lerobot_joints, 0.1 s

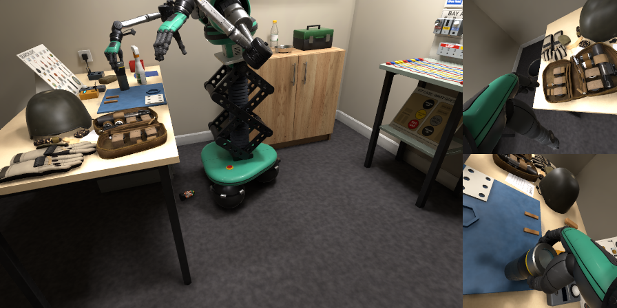R joints 96 38 -98 67 120 -53 -50, 622 -142 888, 0 1 -100, 39 92 1, 53, tips 14 14 124, 24 82 125, 7 83 126, -10 43 56, -22 42 51. L joints -13 54 57 133 54 -105 34, 346 478 1032, 0 1 -100, -85 -53 -1, 96, tips 15 12 123, 21 -106 124, 4 -106 125, -12 -107 122, -28 -104 102. Torso joints 230. Base. Camera 388 1541 1207, -19 -84 -51, -97 25 -5
{"right_j1.pos": 96.0, "right_j2.pos": 37.9, "right_j3.pos": -98.0, "right_j4.pos": 67.1, "right_j5.pos": 120.1, "right_j6.pos": -53.4, "right_j7.pos": -49.5, "right_grip.pos": 55, "right_thumb_x.pos": 14.4, "right_thumb_y.pos": 14.5, "right_thumb_z.pos": 124.3, "right_index_x.pos": 24.0, "right_index_y.pos": 81.6, "right_index_z.pos": 125.3, "right_middle_x.pos": 6.9, "right_middle_y.pos": 82.7, "right_middle_z.pos": 125.7, "right_ring_x.pos": -10.0, "right_ring_y.pos": 42.8, "right_ring_z.pos": 55.7, "right_little_x.pos": -21.8, "right_little_y.pos": 41.7, "right_little_z.pos": 51.2, "left_j1.pos": -13.0, "left_j2.pos": 54.3, "left_j3.pos": 57.0, "left_j4.pos": 133.4, "left_j5.pos": 54.3, "left_j6.pos": -105.2, "left_j7.pos": 33.5, "left_grip.pos": 100, "left_thumb_x.pos": 15.1, "left_thumb_y.pos": 12.0, "left_thumb_z.pos": 123.1, "left_index_x.pos": 21.1, "left_index_y.pos": -105.7, "left_index_z.pos": 124.2, "left_middle_x.pos": 4.0, "left_middle_y.pos": -106.2, "left_middle_z.pos": 125.3, "left_ring_x.pos": -12.5, "left_ring_y.pos": -106.9, "left_ring_z.pos": 121.5, "left_little_x.pos": -28.1, "left_little_y.pos": -104.4, "left_little_z.pos": 102.2, "t1.pos": 230.2, "forward.pos": 0.0, "left.pos": 0.0, "turn_left.pos": 0.0}

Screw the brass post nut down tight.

{"right_j1.pos": 95.3, "right_j2.pos": 37.9, "right_j3.pos": -97.7, "right_j4.pos": 67.0, "right_j5.pos": 119.7, "right_j6.pos": -53.2, "right_j7.pos": -49.9, "right_grip.pos": 39, "right_thumb_x.pos": 16.1, "right_thumb_y.pos": 31.5, "right_thumb_z.pos": 121.6, "right_index_x.pos": 22.8, "right_index_y.pos": 73.1, "right_index_z.pos": 124.6, "right_middle_x.pos": 7.1, "right_middle_y.pos": 73.4, "right_middle_z.pos": 124.1, "right_ring_x.pos": -10.2, "right_ring_y.pos": 42.7, "right_ring_z.pos": 55.6, "right_little_x.pos": -21.3, "right_little_y.pos": 41.3, "right_little_z.pos": 51.7, "left_j1.pos": -13.2, "left_j2.pos": 54.2, "left_j3.pos": 56.7, "left_j4.pos": 133.5, "left_j5.pos": 54.0, "left_j6.pos": -105.0, "left_j7.pos": 33.6, "left_grip.pos": 100, "left_thumb_x.pos": 15.1, "left_thumb_y.pos": 12.0, "left_thumb_z.pos": 123.1, "left_index_x.pos": 21.1, "left_index_y.pos": -105.7, "left_index_z.pos": 124.2, "left_middle_x.pos": 4.0, "left_middle_y.pos": -106.2, "left_middle_z.pos": 125.3, "left_ring_x.pos": -12.5, "left_ring_y.pos": -106.9, "left_ring_z.pos": 121.5, "left_little_x.pos": -28.1, "left_little_y.pos": -104.4, "left_little_z.pos": 102.2, "t1.pos": 232.0, "forward.pos": 0.1, "left.pos": 0.0, "turn_left.pos": 0.0}
